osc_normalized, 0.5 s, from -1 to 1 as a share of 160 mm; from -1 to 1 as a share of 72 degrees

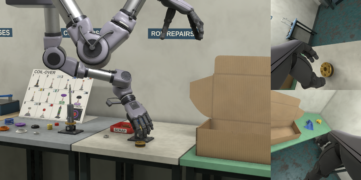R 479 -199 1263, 0 0 -100, 100 0 0, 96, tips 15 -12 123, 26 105 124, 5 106 125, -16 106 122, -40 102 103. L 395 224 839, 29 7 -95, -26 97 0, 54, tips 15 -12 124, 24 -81 125, 5 -81 125, -14 -81 122, -35 -82 110. Base. Camera 182 -1601 1286, 11 98 -14, 99 -11 0

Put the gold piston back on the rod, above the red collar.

[0.000, 0.000, 0.000, 0.000, 0.000, 0.000, -1.00, 0.000, 0.000, 0.000, 0.000, 0.000, 0.000, 0.000, 0.000, 0.000, 0.000, 0.000, 0.000, 0.000, 0.000, 0.000, 0.004, -0.001, -0.075, 0.005, -0.006, -0.001, -0.13, 0.000, 0.000, 0.000, 0.000, 0.000, 0.000, 0.000, 0.000, 0.000, 0.000, 0.000, 0.000, 0.000, 0.000, 0.000, 0.000, 0.000, 0.000]
